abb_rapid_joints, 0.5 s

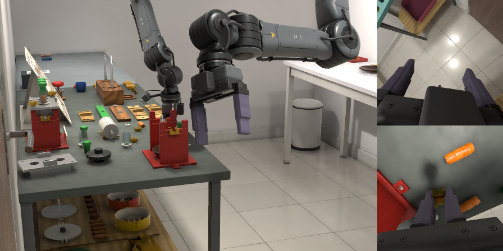R joints 43 53 -122 101 -19 -36 -21, 168 -297 30, 0 0 -100, -62 -79 0, 21. L joints 12 26 0 92 -1 -92 13, 527 494 289, 18 44 -88, 29 -88 -38, 94. Torso joints 669. Base. Camera 1137 1326 593, -52 -81 -27, -84 54 0
T_ROB_R: MoveAbsJ [43.1,52.8,-122.4,100.7,-19.4,-36.4,-20.5], vmax, fine, tool0;
T_ROB_R: g_MoveTo 21.4;
T_ROB_L: MoveAbsJ [11.6,25.8,0.2,91.7,-1.3,-91.8,13.4], vmax, fine, tool0;
T_ROB_L: g_MoveTo 94.0;
Set_torso [668.9];
Set_base [0.0,0.0,0.0];

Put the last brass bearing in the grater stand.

T_ROB_R: MoveAbsJ [57.4,66.3,-123.0,125.5,-36.7,-43.1,-19.9], vmax, fine, tool0;
T_ROB_R: g_MoveTo 0.4;
T_ROB_L: MoveAbsJ [11.6,25.8,0.2,91.5,-1.3,-91.7,13.4], vmax, fine, tool0;
